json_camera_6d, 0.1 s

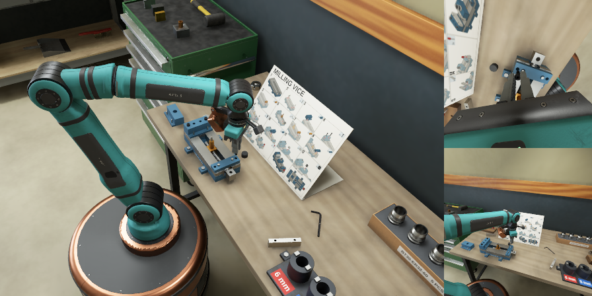R 51 1 1304, -1 72 69, -46 61 -64, 11. Camera 1842, 1 -72 -70
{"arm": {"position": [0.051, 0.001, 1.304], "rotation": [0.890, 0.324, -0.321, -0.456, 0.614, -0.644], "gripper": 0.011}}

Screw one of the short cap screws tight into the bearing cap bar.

{"arm": {"position": [0.050, 0.003, 1.307], "rotation": [0.890, 0.324, -0.322, -0.456, 0.614, -0.644], "gripper": 0.000}}
